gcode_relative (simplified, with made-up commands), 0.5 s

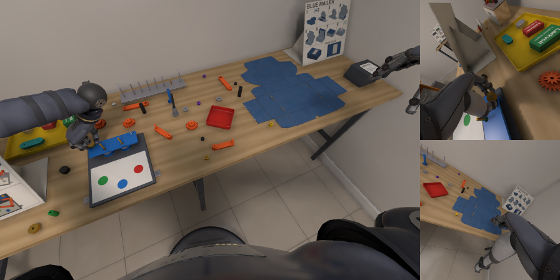R 379 -479 1128, 0 0 -100, 100 0 0, 96, tips 15 -12 123, 21 106 124, 4 106 125, -13 107 122, -28 104 102. L 525 378 861, 0 0 -100, 34 -94 0, 18, tips 16 -36 124, 25 -69 125, 5 -68 125, -10 -40 61, -21 -40 54. Base. Camera 121 -10 1395, 55 -8 -83, -14 -99 0

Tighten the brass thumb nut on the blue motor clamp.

T2 G91 G1 X-1.3 Y0.1 Z0.3 A0.1 B0.1 C-26.5 S2.9
T2 M100 (ring) 0.1 -1.0 -1.4
T2 M100 (little) -1.1 -0.8 -3.3
